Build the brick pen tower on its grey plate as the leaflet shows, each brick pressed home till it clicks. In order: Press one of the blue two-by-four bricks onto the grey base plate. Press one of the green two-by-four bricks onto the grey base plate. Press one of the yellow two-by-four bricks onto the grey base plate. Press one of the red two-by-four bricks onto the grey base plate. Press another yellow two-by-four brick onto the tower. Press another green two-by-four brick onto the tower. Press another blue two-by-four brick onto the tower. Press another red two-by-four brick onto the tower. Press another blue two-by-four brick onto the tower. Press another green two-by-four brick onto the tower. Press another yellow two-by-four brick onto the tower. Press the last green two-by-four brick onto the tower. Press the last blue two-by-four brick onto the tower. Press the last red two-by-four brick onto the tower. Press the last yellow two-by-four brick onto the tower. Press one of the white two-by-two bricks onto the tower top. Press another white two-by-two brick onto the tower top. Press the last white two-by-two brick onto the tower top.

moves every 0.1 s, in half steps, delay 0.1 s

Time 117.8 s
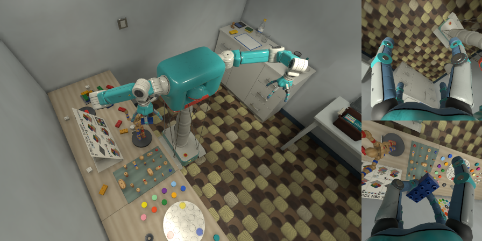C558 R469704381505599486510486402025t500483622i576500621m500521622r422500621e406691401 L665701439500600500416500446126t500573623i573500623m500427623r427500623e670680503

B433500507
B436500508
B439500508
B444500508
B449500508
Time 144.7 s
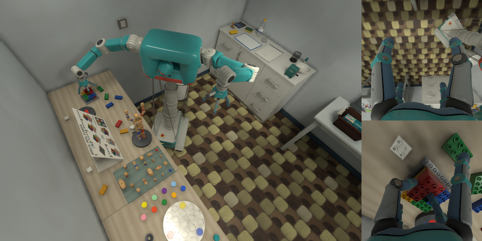C558 R312813523500600501565500424030t500480623i585500618m500523622r424500621e362733568 L568701410500600500402500519126t500573623i573500623m500427623r427500623e616680453

R500466500t500487500i507500495m500510500r489500494
R504464498502500501500t500490501i507500494m500508501r485500491
R528458481i507500495r487500491
R554454463500498500500i506500495r489500493
R577472453500496500500i506500494r493500495
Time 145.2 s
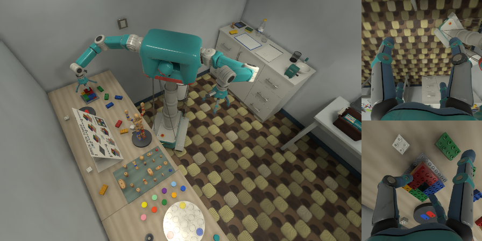C558 R316804520500600501565501424052t500467623i590500614m500532623r410500613e361727571 L568701410500600500402500519126t500573623i573500623m500427623r427500623e616680453

R588492445500496500500i506500495
R594506444500496497500i503500497r498500499
R594510444i503500497
R596514445498496499500
R596518448
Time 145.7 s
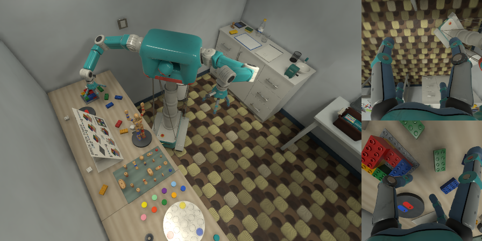C558 R340804505500600501568501426052t500467623i595500609m500533623r404500609e361727571 L568701410500600500402500519126t500573623i573500623m500427623r427500623e616680453

R596524451498498499500r499500499e508546473
R591530454498498499500r498500498e513554470
R571532467e514548473
R546530480500498500500e512536481
R522520492
